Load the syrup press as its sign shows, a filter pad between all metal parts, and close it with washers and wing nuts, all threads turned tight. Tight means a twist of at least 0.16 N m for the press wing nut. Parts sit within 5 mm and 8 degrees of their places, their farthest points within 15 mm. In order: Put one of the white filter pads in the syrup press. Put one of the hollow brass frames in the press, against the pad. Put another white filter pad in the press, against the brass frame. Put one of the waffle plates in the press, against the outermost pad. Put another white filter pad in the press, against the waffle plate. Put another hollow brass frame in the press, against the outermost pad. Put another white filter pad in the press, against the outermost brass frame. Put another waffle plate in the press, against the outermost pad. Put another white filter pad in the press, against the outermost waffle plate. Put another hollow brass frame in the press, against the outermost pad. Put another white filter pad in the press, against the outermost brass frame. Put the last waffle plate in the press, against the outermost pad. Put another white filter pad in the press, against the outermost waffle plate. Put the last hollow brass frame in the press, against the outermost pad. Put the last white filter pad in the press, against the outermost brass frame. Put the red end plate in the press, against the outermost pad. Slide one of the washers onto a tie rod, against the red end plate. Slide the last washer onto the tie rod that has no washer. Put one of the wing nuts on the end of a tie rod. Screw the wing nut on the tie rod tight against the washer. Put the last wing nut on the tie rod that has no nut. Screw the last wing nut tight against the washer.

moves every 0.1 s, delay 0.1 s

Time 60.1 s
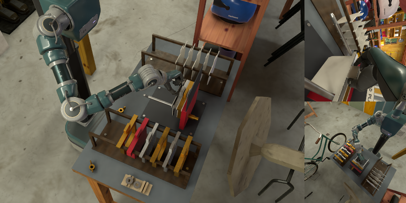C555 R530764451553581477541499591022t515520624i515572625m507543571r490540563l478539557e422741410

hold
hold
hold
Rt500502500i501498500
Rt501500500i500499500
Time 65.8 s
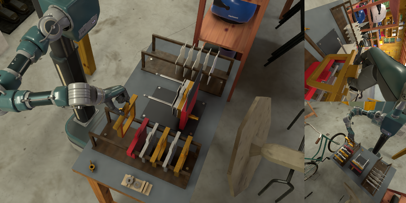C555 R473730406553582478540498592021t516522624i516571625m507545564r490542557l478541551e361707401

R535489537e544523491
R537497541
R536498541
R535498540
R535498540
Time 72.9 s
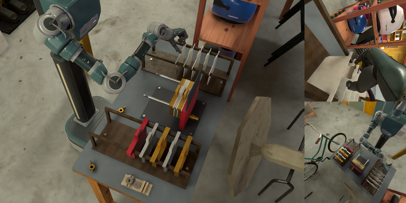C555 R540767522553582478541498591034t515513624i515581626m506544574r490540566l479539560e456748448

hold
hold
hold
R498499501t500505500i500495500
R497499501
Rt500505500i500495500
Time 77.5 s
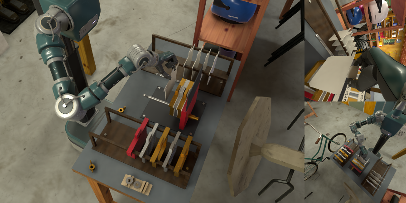C555 R521741455554582479541497591023t515520624i515572626m506543570r490541563l479539557e421729404

R506539498
R506534498
R506527498
R505518499
R504511500
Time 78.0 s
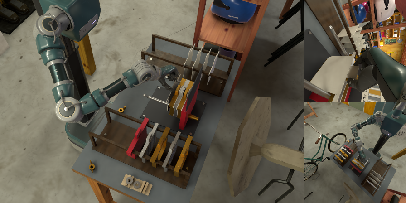C555 R524760453553582479541497591023t515520624i515572626m506543570r490541563l479539557e418737407

R502506501
R501505501
R500503501
hold
hold
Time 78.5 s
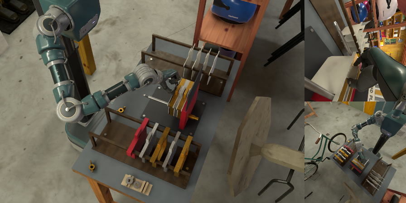C555 R525764453554582479541497591023t515520624i515572626m506543570r490541563l479539557e418738407

hold
Rt500502500i500498500
Rt499500500i500499500
Rt500499500i500501500
Rt500498500i500502500
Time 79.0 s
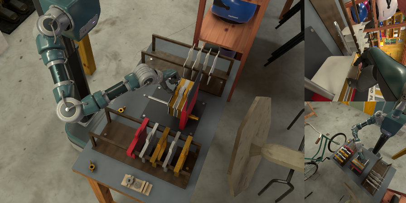C555 R525764453554582479541497591023t515520624i515572626m506543570r490541563l479539557e418738407

Rt500497500i500503500
Rt500497500i500504500
Rt500494500i500507500m500500502r500500502l500500501
Rt501496500m500500503l500500502
hold
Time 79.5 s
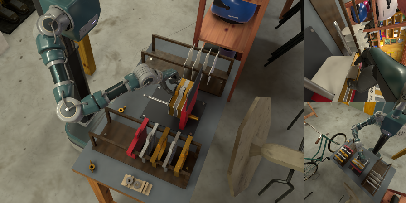C555 R525764453554582479541497591030t514515624i515578626m506543571r490541563l478539557e418738407

Rm500500502r500499501
R498497502r500499501
R496492503
R491482504
R486472503
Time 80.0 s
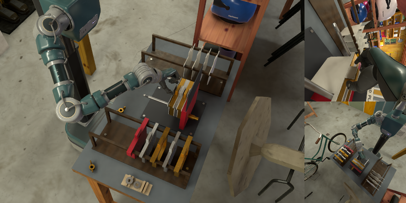C555 R524762453553582479541497591034t515513624i515581626m506543574r490540566l478539559e418738407

R482473491
R480485472
R479497458
R480502452
R481503452
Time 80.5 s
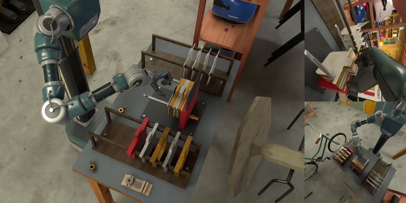C555 R514754441554582479541497591034t515513624i515581626m506543574r490540566l478539559e408732402

R482504452
R482504453499501501500
R481504452
R481504452
R481504452
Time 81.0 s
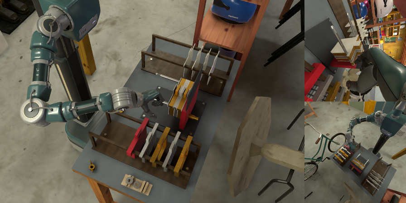C555 R504756415553582478541497591034t515513624i515581626m506543574r490540566l478539559e392727398

R482506454e482493499
R483511458e487494499
R488517468
R493523483
R497524495499500500500
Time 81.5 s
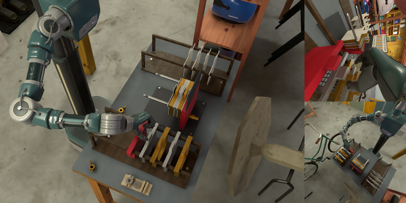C555 R495762394553582479541497591034t515513624i515581626m506543574r490540566l478539559e383725398

R499520500
R500512501
hold
hold
R499499502
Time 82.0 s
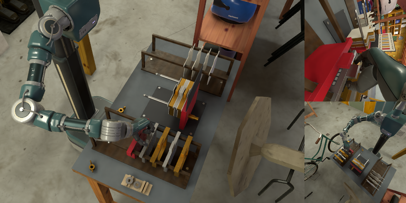C555 R495770393553582479540497591034t515513624i515581626m506543574r490540566l478539559e383728399

hold
R499499502t500506500i500495500
R498499502t500511500i500489500
R498499502t500512500i500488500
R498499502t500501500i500497499
Rt500507499i501491498m500500499r500500499l501500499
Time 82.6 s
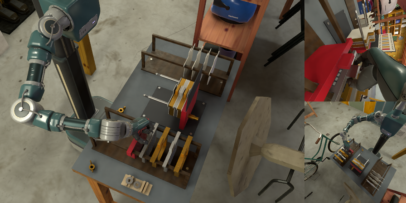C555 R494770393553582478541498591022t515521624i515573626m506543574r490540566l478539559e382728399

Rt501516496i502482495m500500497r500500497l501500497
Rt502522494i503478494
Rm500500497r500500497l501500497
Rt502522494i503477494m500500497r500500497
R500495502m500500497l500501498
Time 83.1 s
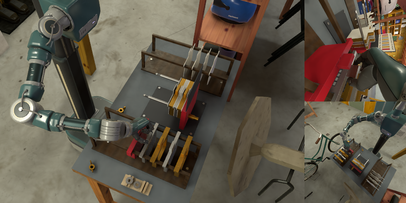C555 R494770393553582478541498591020t515523624i516572625m506543570r490540562l479539556e382728399

R500489502m500500497r500500497l500500498
R500476502
R499461502m500500497r500501497l500501498
R499448502
R499443502m500500497
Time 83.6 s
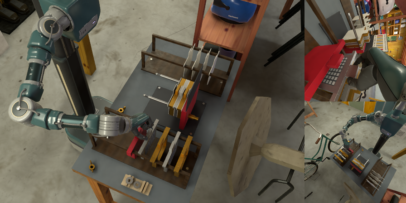C555 R494759393553582478541498591020t517522624i516571625m506543566r491540558l479540553e382725398

R500441502t500523494m500501498r499501499l500501499e506483495
R500442501e509482495
R501443505e513483495
R503446511m500501499r500502499e515486496
R507457524
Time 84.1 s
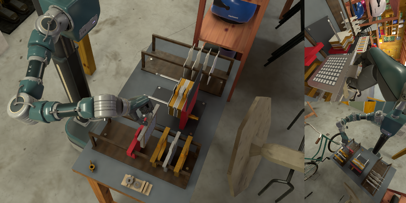C555 R494729394553582478541498591021t516522624i516571625m506544563r490541557l478541551e386716396

R513475540
R517490552
R518496555
R518497555
R517499555e527502503
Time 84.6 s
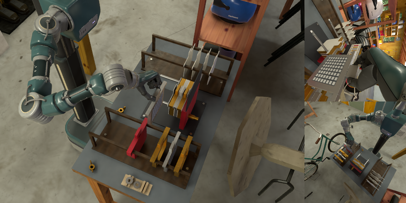C555 R503720416553582478541498591021t516522624i516571625m506545563r490543556l478541551e396715395

R517499554e529501504
R517498554e531499505
R517498555
R517499555
R515507548
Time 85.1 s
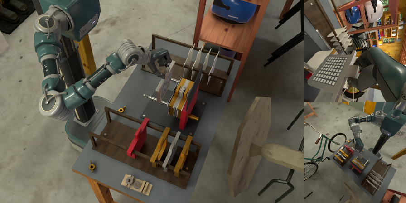C555 R513721444553582477541498591021t516522624i516571625m506545563r490543556l478541551e413715397

R511521537
R506527523
R501522510
R499512503
hold
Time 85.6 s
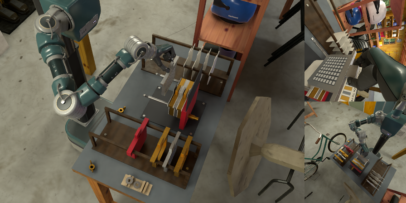C555 R518731457553582477542498591021t517522624i516571625m506545563r490543556l478541551e422720402

hold
hold
hold
R499503501500499499500
R499509501499498499500
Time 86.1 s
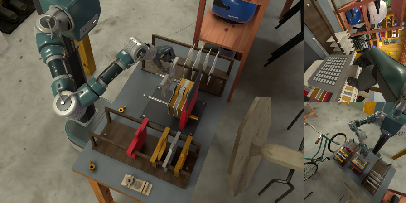C555 R518732457553582478541498591021t517522624i516571625m506545563r490543556l478541551e422721402

R500517501
R501522501
R502531501t499523494
R502537500
R502541499
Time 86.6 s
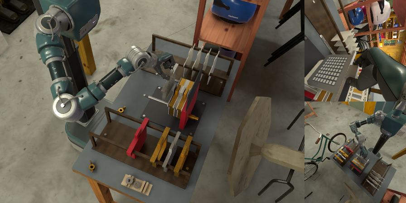C555 R519745456554581478540499592021t516522624i516571625m506545563r490543556l478541551e419726403

R503539499500500499500
R505532499
R508522498
R509511497
R508504498
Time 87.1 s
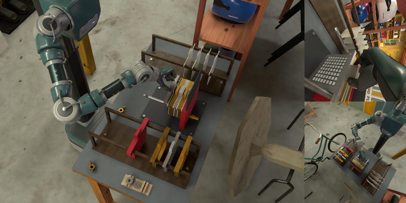C555 R522762454554581478540498592021t516522624i516571625m506545563r490543556l478541551e417735405

R504501500
R500502502
R499502501
R499500501
hold
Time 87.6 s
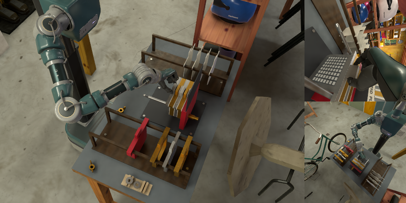C555 R524764453554581478540498592021t516522624i516571625m506545563r490543556l478541551e418736406

hold
R499500502t500512498i501488498
Rt501500500i500499500
Rt500499500i500501500
R500500501t500499500i500501500
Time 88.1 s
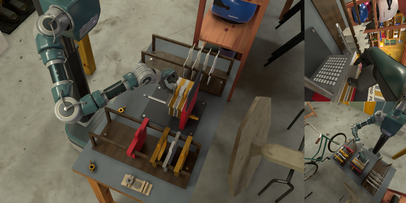C555 R524764454555581478540498592023t516521625i515572626m506545563r490543556l478541551e417736406

Rt499499500i500502500
Rt500498500i501502500
Rt499492500i500508500m500499504r500499504l500499502
Rt500493500i500507500m500498507l500498505
Rm500498507r500497504l500499504
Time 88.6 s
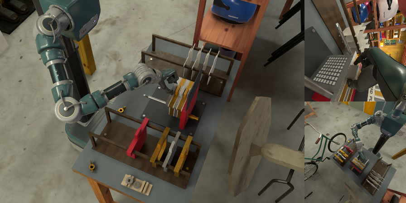C555 R524764453555581478540498592031t515515625i516579626m506544565r490542558l478541552e418736406

Rt500499500m500500506r500499505
R498496502m500500505r500499505l500500502
R496491503r500500504
R493482506m500500502
R489472512r500500501l501500502
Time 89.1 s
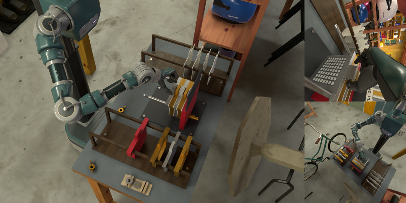C555 R523762454554581478540498592034t515513625i516581626m506543574r490540565l478540557e417735406

R495473523r500500501e512489499
R507485537
R518497547500500501500l500499501
R523502550
R523503550
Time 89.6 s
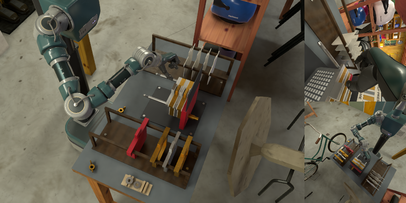C555 R526754470554581478540498592034t515513625i516581626m506543574r490540566l479539559e427733409

R521504549
R521504549
R521504549
R522504549501500500500
R522504549
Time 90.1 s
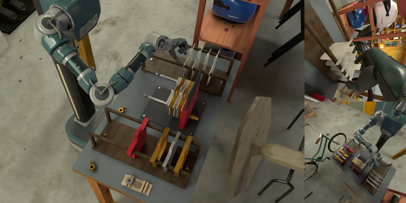C555 R539756495553582478540499592034t515513625i516581626m506543574r490540566l478539559e448737425

R521506547
R519510543
R515516533
R508523519
R502525507
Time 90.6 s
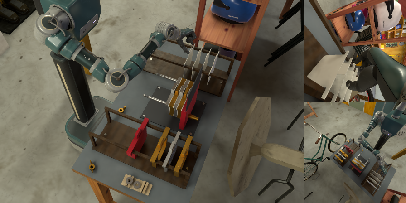C555 R549762516553582478540498591034t515513625i516581626m506543574r490540566l478539559e460738444

R499520501
R499512500
hold
R499501501
hold
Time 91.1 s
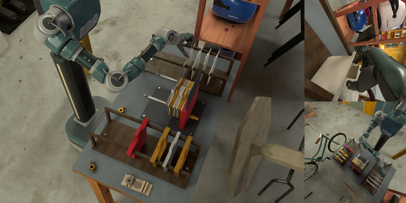C555 R549770517553582478540498591034t515513625i516581626m506543574r490540566l478539559e459742446

hold
hold
hold
R499499500
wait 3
R499500501500501500500t500505500i500495500
Ri500490500
Rt500505500i500495500
R499499501t500504500i500495500
